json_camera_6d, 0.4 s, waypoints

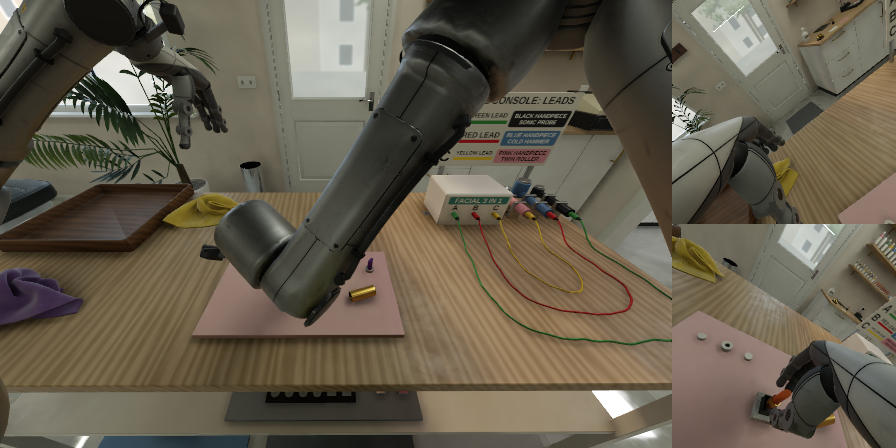R -74 119 466, 0 80 60, 26 -58 78, 31, tips 15 27 134, 25 74 136, 6 74 136, -11 75 132. L -264 -184 457, 0 81 58, -5 58 -81, 104, tips 9 10 133, 25 -112 135, 7 -113 135, -11 -113 131. Camera 450, 0 -81 -59
{"right": {"position": [-0.074, 0.119, 0.466], "rotation": [-0.967, -0.152, 0.206, 0.256, -0.577, 0.776], "gripper": 0.031, "thumb": [0.015, 0.027, 0.134], "index": [0.025, 0.074, 0.136], "middle": [0.006, 0.074, 0.136], "ring": [-0.011, 0.075, 0.132]}, "left": {"position": [-0.264, -0.184, 0.457], "rotation": [0.999, 0.030, -0.040, -0.050, 0.584, -0.810], "gripper": 0.104, "thumb": [0.009, 0.010, 0.133], "index": [0.025, -0.112, 0.135], "middle": [0.007, -0.113, 0.135], "ring": [-0.011, -0.113, 0.131]}}

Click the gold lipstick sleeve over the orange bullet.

{"right": {"position": [-0.070, 0.089, 0.454], "rotation": [-0.956, -0.176, 0.236, 0.294, -0.576, 0.763], "gripper": 0.031, "thumb": [0.015, 0.027, 0.134], "index": [0.024, 0.074, 0.136], "middle": [0.007, 0.074, 0.135], "ring": [-0.011, 0.075, 0.132]}, "left": {"position": [-0.265, -0.184, 0.457], "rotation": [0.999, 0.031, -0.039, -0.050, 0.585, -0.810], "gripper": 0.104, "thumb": [0.009, 0.010, 0.133], "index": [0.025, -0.112, 0.135], "middle": [0.007, -0.113, 0.135], "ring": [-0.011, -0.113, 0.131]}}
